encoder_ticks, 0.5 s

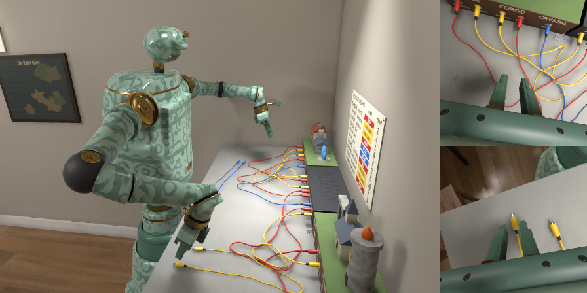R joints 33 84 -55 116 119 -104 -111, 248 -417 59, -41 4 -91, 10 99 0, 21. L joints 64 69 -62 120 93 -95 77, 469 328 168, 34 -1 -94, -2 -100 0, 21. Torso joints 337. Base. Camera 518 -1057 641, -20 91 -36, 98 20 -5
2420,3003,1418,3369,3402,867,783,21,2779,2836,1341,3417,3106,966,2922,21,337,0,0,2048

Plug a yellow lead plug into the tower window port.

2407,2982,1410,3350,3377,877,776,21,2779,2835,1341,3417,3106,966,2922,21,337,0,0,2048
